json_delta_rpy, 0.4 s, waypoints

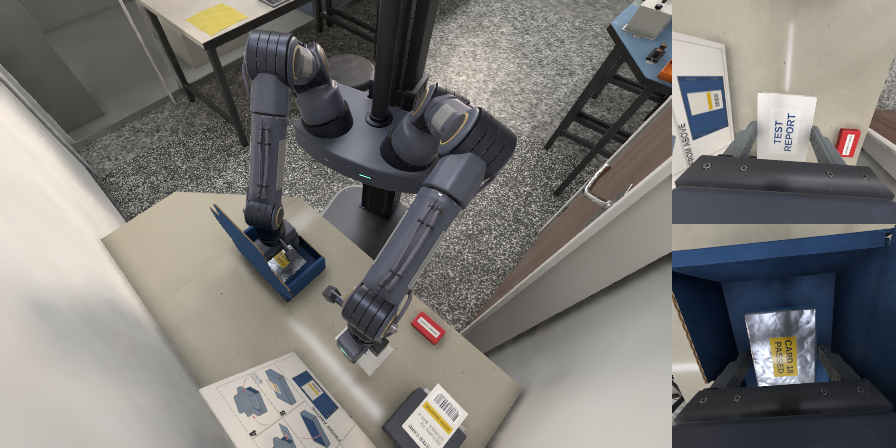R 506 -31 17, 0 0 -100, 97 -26 0, 96. L 614 283 109, 0 1 -100, -96 29 0, 73. Base. Camera 767 327 839, -45 -29 -85, -51 86 -3

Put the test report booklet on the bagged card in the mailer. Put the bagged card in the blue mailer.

{"right": {"position": {"x": -15.7, "y": -8.9, "z": 88.8}}, "left": {"position": {"x": -77.3, "y": -113.7, "z": 0.2}, "rotation": {"roll": -0.5, "pitch": 0.1, "yaw": 0.5}, "grip": 0.58}, "base": {"forward": 0.1, "left": -0.1, "turn_left": 0.0}}
